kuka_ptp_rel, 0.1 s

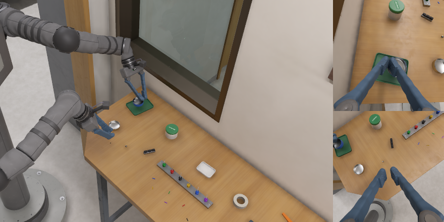R joints 76 35 -72 109 -146 92 12, 596 -56 158, 46 29 -84, 53 -85 0, 11. L joints 104 -23 129 96 95 85 -146, 652 264 56, 50 -39 -77, -61 -79 1, 0. Camera 935 -990 1386, -9 67 -74, 97 22 8

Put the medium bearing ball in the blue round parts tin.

L: PTP_REL {A1 0.16, A2 -0.10, A3 0.55, A4 0.58, A5 1.16, A6 -0.71, A7 -0.17}
